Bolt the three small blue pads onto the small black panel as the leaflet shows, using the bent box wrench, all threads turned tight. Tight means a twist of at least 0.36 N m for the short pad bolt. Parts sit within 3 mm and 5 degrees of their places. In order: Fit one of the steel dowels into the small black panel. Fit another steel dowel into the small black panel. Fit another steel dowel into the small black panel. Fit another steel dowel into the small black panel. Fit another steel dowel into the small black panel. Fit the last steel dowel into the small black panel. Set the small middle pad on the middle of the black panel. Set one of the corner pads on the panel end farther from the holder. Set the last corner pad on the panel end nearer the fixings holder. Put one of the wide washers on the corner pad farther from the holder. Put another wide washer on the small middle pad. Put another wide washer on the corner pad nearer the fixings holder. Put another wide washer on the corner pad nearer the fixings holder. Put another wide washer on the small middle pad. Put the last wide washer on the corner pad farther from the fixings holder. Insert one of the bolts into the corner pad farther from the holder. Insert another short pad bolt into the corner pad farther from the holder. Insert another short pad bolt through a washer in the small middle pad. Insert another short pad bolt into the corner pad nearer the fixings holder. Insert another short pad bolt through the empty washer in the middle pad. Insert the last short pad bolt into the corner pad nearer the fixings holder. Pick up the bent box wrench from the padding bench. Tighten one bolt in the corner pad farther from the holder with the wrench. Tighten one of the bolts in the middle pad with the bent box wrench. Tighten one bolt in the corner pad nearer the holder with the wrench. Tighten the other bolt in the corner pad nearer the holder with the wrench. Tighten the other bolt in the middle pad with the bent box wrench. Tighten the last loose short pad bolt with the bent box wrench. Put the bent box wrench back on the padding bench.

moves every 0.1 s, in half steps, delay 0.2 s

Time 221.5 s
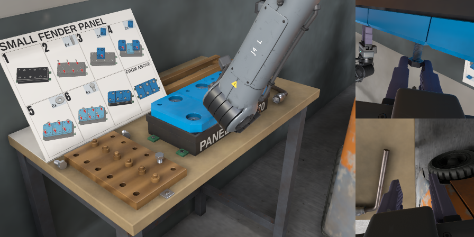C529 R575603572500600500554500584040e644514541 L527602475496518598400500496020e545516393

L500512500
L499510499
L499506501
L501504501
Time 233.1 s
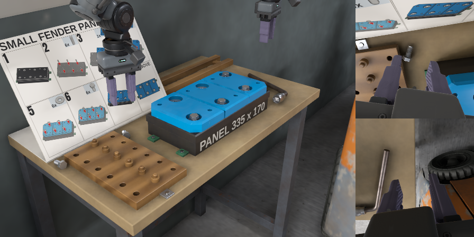C529 R575603572500600500554500584040e644514541 L462613473500600500591500540038e483512407

L500534500
hold
hold
hold
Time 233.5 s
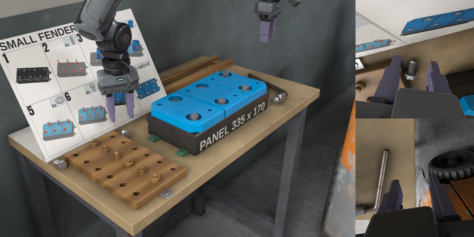C529 R575603572500600500554500584040e644514541 L461623473500600500593500536038e484513411

L506500492500502500494
L508502485500504500500
L506504486
L502508496
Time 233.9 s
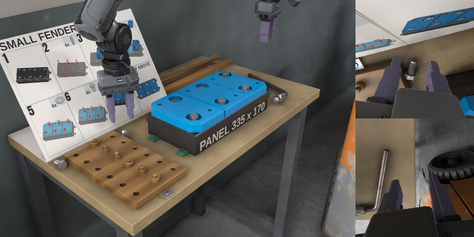C529 R575603572500600500554500584040e644514541 L462623472500600500594500535038e484513409

L499522501
L499534501500500500494
L500538500
L503536500500500500494
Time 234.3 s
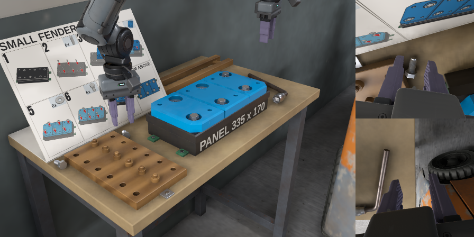C529 R575603572500600500554500584040e644514541 L463626471500600500594500535026e484514411

L500520500
L499504501500500500494
hold
L500500500500500500495
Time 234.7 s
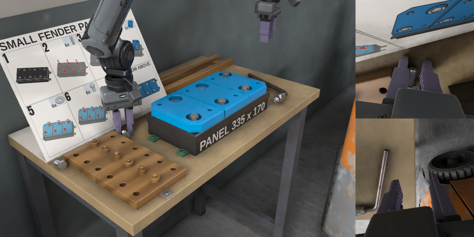C529 R575603572500600500554500584040e644514541 L463632471500600500594500535014e485515415

hold
L500500500500500500497
hold
L500500500500500500497
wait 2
L500494500
L503484500
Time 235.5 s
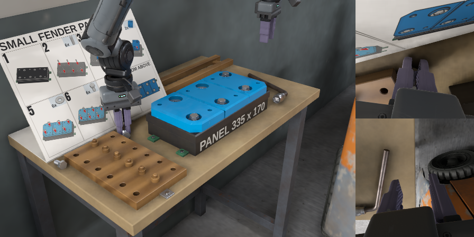C529 R575603572500600500554500584040e644514541 L463632471500600500594500535010e485515415

L507454499
L513424499e488482449
L520402498
L533398500500498500500
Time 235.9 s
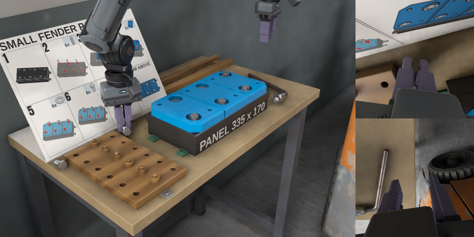C529 R575603572500600500554500584040e644514541 L464625471500600500594500535010e484512408

L567434498500494500500
L598476496499490499500
L620494497500488497500
L620498497500488500500
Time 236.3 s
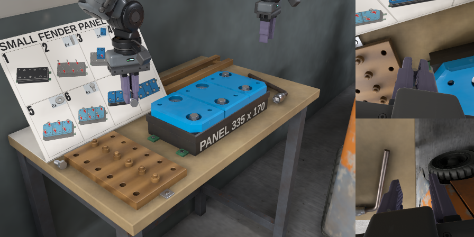C529 R575603572500600500554500584040e644514541 L475608471500600500593500538010e488512398

L598504496500490500500
L572510498499494499500
L535516500
L508520500
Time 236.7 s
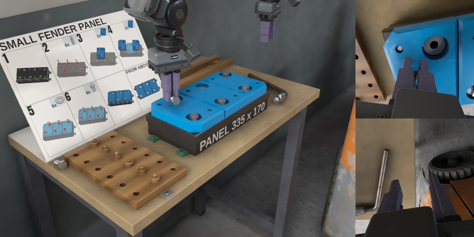C529 R576603572500600500554500584040e644514541 L498608470500600500589500545010e497514394

L499512499
hold
L500500500
hold
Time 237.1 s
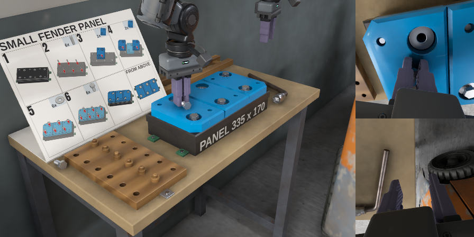C529 R575603572500600500554500584040e644514541 L501611470500600499589500545010e497514395

L500500500501500501515
L500500500
hold
hold
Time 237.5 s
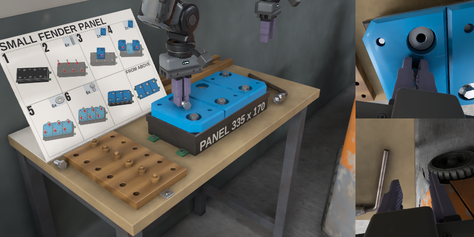C529 R575603572500600500554500584040e644514541 L501611470500600500589500545010e496514395

hold
hold
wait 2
L500476500
L501452501501498499513
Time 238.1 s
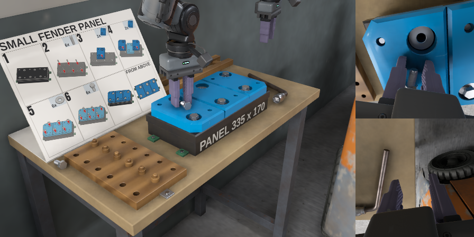C529 R575603572500600500554500584040e644514541 L501611470500600500589500545025e496514395

L515452508510496490500
L533466518523494481500
L549484529542488475500
L550496539559482475500
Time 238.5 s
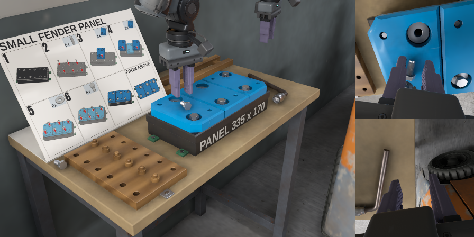C529 R575603572500600500554500584040e644514541 L504602472505600506588493547034e499513389

L536498535568480488500
L512492527572478504500
L491490508569478521500
L476490489562480538500
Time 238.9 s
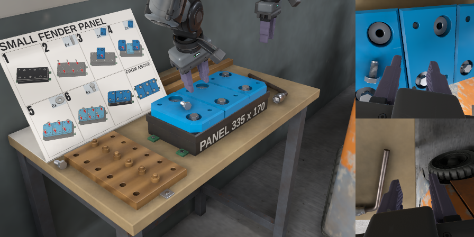C529 R575603572500600500554500584040e644514541 L512601479513586550579460547038e505505374

L471490469553482551500
L473490451546482558500
L480490437537486566500
L488494432529490569500
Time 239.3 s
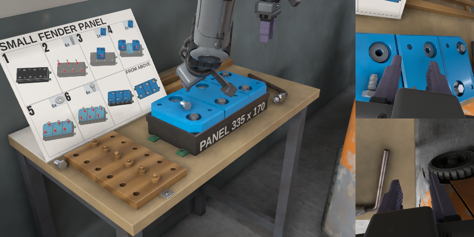C529 R575603572500600500554500584040e644514541 L507598476483555582584466541038e520503368

L496514446517492553500
L500534467509494533496
L497536494505498517500
L495532510
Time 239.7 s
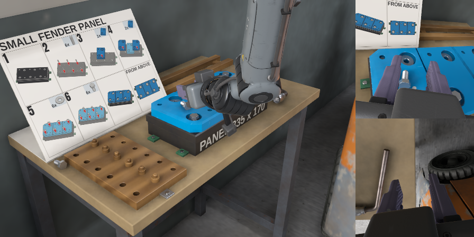C529 R575603572500600500554500584040e644514541 L505599463460527587590496543038e533508374

L493530510
L497528506
L500516500500500500466
hold
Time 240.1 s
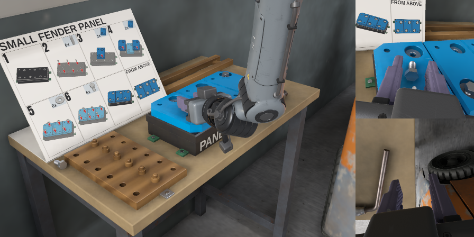C529 R575603572500600500554500584040e644514541 L504606464458524588590500543034e534513382

hold
hold
hold
L500496500
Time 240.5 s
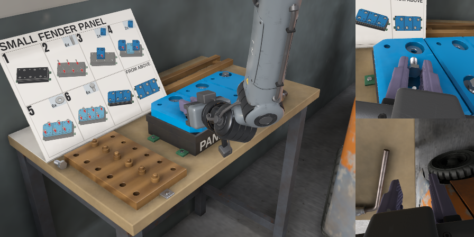C529 R575603572500600500554500584040e644514541 L504608464458523588590500543020e534513382

L500486503499498499500
L497470514493496490500
L495458532487492480500
L495472556476488465500e477476464
L503492579466484452500e479494489
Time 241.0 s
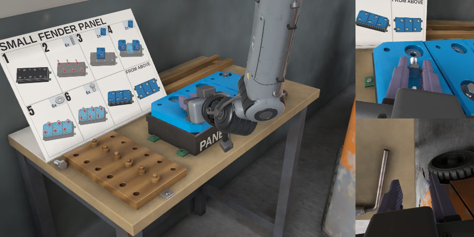C529 R575603572500600500554500584040e644514541 L504603466457529585589496546020e533508375

L513498587461488446500
L527500582455494446500
L536502571449500449500
L542502565446506454500
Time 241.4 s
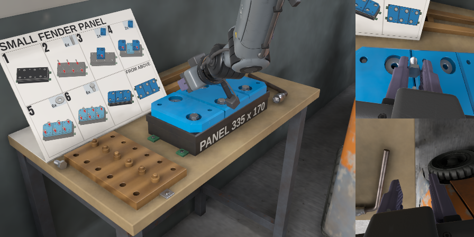C529 R575603572500600500554500584040e644514541 L505601484467564569579479557020e529510377

L539500554442512461500
L534500539439516470500
L520498525436520481500
L511498515437524491500
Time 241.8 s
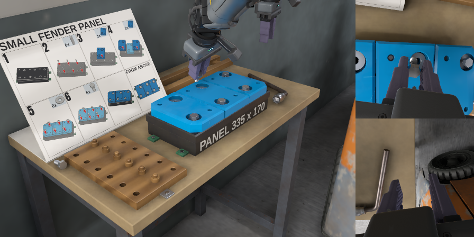C529 R575603572500600500554500584040e644514541 L514600497496593537575479562020e528520396

L504512507452520496500
L499528501469512499500
L499524496
L499508499
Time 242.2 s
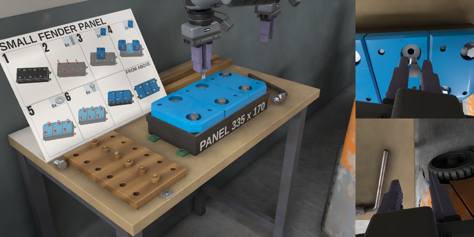C529 R575603572500600500554500584040e644514541 L516602500505600498583497555020e527525417

L501502499500500500500
L500500500
hold
L500506500500500497500
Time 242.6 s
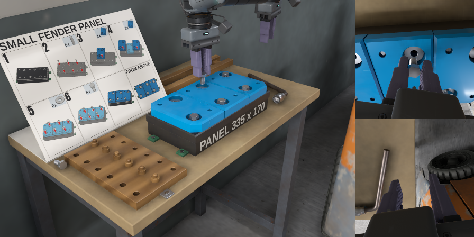C529 R575603572500600500554500584040e644514541 L516604500505600494584499554020e527525418

L500514500
L500516500500500497500
L499514501
L500510500
